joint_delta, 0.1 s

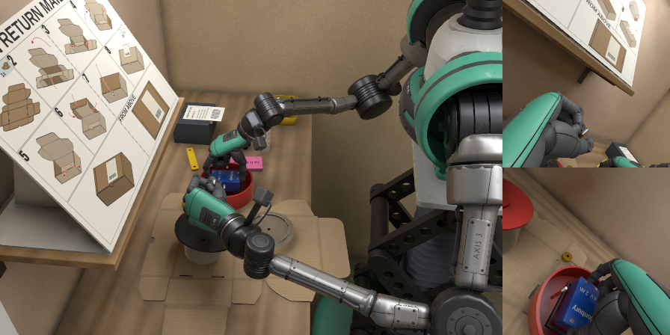R joints 28 14 -43 98 6 -75 35, 505 -18 61, 1 0 -100, 98 18 1, 48, tips 15 4 124, 15 88 124, 6 45 63, -10 43 56, -22 42 50. L joints -7 43 -2 109 128 -26 -13, 481 184 224, 22 -96 -17, -95 -18 -25, 0, tips 9 -38 125, 20 -38 72, 6 -37 71, -9 -37 59, -22 -38 55. Torso joints 319. Base. Camera 238 883 839, 17 -76 -62, -98 -22 0

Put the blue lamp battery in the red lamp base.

R492499499488494517507485t501515500i501486500m500500500r500499500l500500500 L499501501501500501500500t500479493i500503500m501504499r500500500l500500500 B500500500
